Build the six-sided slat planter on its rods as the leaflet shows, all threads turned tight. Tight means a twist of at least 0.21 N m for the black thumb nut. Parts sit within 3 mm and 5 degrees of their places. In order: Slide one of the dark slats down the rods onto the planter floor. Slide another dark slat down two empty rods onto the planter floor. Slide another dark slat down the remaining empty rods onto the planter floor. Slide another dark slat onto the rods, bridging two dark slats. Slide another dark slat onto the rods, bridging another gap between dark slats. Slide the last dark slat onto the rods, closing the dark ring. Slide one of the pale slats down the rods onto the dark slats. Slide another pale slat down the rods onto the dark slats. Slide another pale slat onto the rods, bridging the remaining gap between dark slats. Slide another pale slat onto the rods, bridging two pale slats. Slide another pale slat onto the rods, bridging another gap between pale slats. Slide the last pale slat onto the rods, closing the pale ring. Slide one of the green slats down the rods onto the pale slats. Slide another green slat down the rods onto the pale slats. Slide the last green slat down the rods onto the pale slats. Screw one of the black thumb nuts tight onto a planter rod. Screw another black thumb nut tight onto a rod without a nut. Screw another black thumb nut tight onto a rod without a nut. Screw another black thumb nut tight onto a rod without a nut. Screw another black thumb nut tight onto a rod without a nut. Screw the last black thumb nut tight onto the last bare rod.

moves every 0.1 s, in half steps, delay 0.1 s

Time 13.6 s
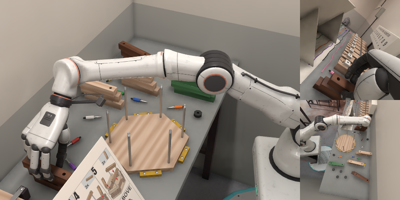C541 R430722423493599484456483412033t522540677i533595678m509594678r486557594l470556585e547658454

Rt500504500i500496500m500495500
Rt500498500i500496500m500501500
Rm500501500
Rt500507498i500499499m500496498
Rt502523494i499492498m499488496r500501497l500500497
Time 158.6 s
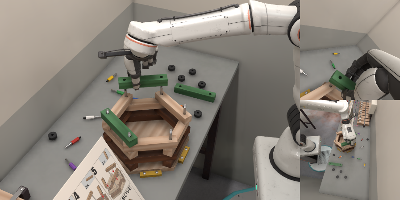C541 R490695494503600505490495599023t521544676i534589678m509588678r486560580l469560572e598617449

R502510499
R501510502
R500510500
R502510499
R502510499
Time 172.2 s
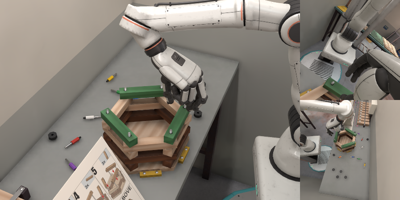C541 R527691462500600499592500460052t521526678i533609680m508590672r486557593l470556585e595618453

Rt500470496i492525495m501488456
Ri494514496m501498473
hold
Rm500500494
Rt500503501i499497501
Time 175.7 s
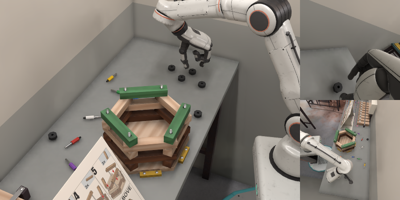C541 R550729565500600499598500520026t522533677i522599678m509562606r486557594l470556585e586631485

hold
R500500500
hold
hold
hold
hold
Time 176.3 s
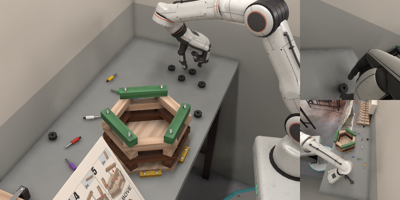C541 R549731568500600500597500523026t522533677i522599678m509562606r486557594l470556585e585632486

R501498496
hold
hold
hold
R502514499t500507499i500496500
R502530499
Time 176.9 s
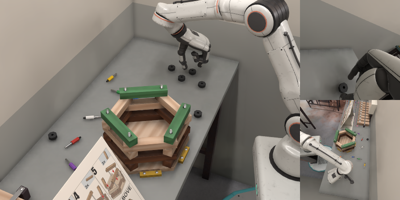C541 R549731568500600500597500523026t522533677i522599678m509562606r486557594l470556585e585631486

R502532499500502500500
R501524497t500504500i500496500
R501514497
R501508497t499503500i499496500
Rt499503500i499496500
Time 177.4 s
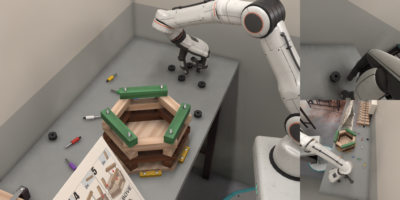C541 R549738568500600500598500522015t522541676i522594678m509561605r486557594l470556585e584633488

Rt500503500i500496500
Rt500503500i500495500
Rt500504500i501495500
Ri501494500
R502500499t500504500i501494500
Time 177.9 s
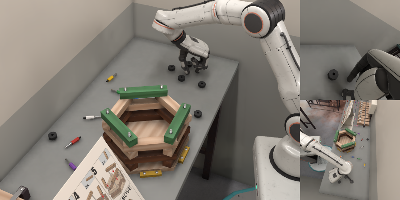C541 R549738568500600500597500522009t521546676i522589678m509561605r486557594l470556585e583633488

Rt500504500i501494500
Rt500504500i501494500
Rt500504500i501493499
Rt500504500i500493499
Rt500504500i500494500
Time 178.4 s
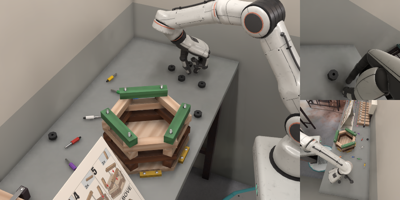C541 R549738568500600500597500522000t522552676i523581679m508562605r486557594l470556585e584633488

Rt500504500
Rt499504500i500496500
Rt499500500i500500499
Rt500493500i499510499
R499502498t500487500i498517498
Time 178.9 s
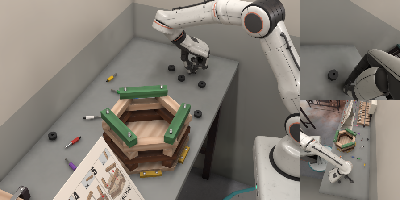C541 R549738568500600500597500522000t521556677i523576679m508562605r486557594l470556585e584633488

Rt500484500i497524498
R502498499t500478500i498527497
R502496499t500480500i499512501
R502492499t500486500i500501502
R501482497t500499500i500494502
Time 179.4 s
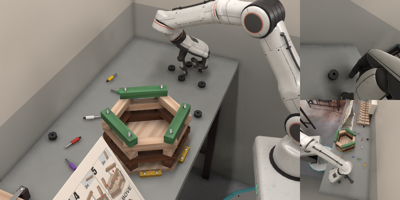C541 R549739568500600500597500522030t521532676i521606676m509562606r486557594l470556585e583633488

R502472499t500504500
R499454515t500505500i500497500
R494436536t500503500
R490448553
R490480561500498500500
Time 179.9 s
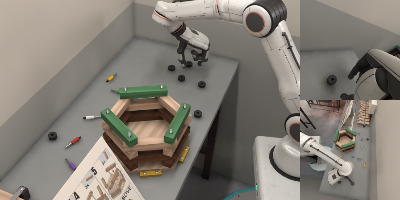C541 R548729571499600500597501522027t521532676i521601678m509561605r486557594l470556585e584633488

R494512549
R497528527
R499524509
R501510502
hold
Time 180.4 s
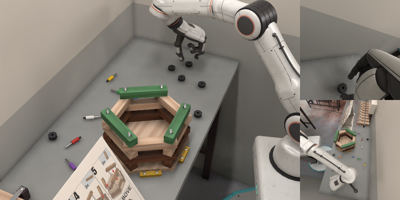C541 R546731582500600499597500523027t521533676i521601678m509561605r486557594l470556585e581640495

hold
R503514497
R503530497502500499500t500504500i500496500
R503534497
R501526497i500496500
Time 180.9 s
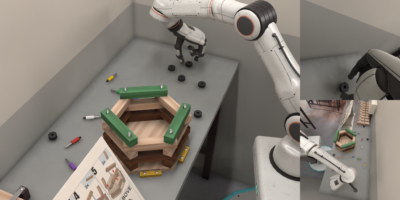C541 R546734582500600500597500523026t521534676i521600678m509561605r486557594l470556585e581640495

R502514499t500503500i500495500
R502508499t500503500
Rt500503500i500495500
Rt500504500i500495500
Ri500495500
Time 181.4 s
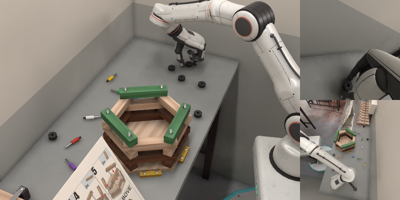C541 R546738582500600500597500523018t521539676i522594678m509561605r486557594l470556585e580641496

Rt500504500i500494500
Rt500504500i500494500
Rt499500500i500498499
Rt500506498i500493497m500500498r500500498l500500498
Rt501512497i502487496m500499495r500500496l501500496
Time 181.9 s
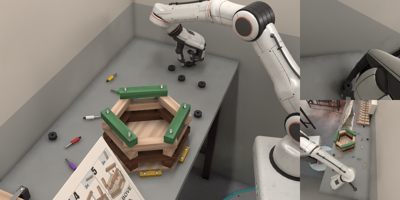C541 R546738582500600500597500523012t521542677i522590679m509561605r486557594l470556585e580641496

Rt502517495i502485495m500500495r500500496l501501496
Ri502486496m500500495r500500496l501501496
Ri502486496m500500495r500500496l501501496
Ri502485496r500500496
Rm500500496r499501496l500501497
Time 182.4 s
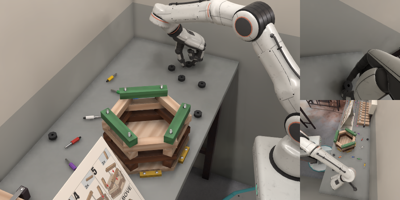C541 R546739582500600500597500523011t521543676i522588678m509562599r486557588l470557579e580641496

R501494497m500500496r499501496l500501497
R501480497
R501460491m500500496r500501496l500501497
R497438469501492502500
R494422443500480500500m500501497r500502497l500501498
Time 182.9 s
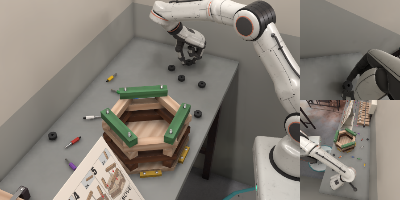C541 R546735581500600500597500523010t521543676i522589678m509562593r486558583l470558575e581640495

R491420416500468500500
R486430399500458500500m500502498r499502499
R487438388499454498500
R487444383499452498500
R486450386500452500500
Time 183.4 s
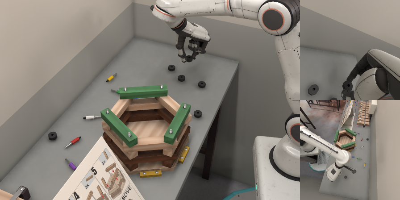C541 R543716559499600501585500553011t521543676i522589678m509564589r486560580l469559573e593622473

R485454384500450500500
R486456380497450499500
R486460380497450499500
R484462380497448499500
R484466382497448499500
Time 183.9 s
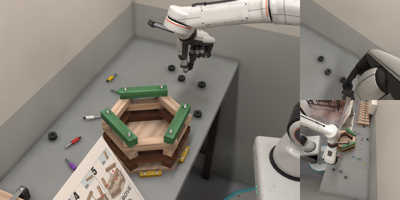C541 R539704527500600502552499585012t522543676i522589678m509564589r485560580l469559573e615613451

R484468380496448501500
R483470378496446501500
R482472377496444499500
R484476380496446499500
R483482385496446499500
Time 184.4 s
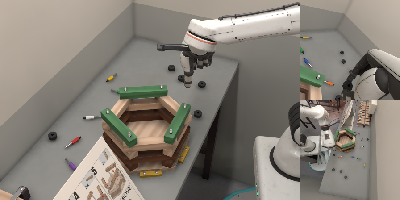C541 R534696495500600502504498600012t522543676i522589678m509564589r485560580l469559573e638614445

R485490395496448499500
R487502424496462499500
R493510451496476501500
R495508481494490502500
hold
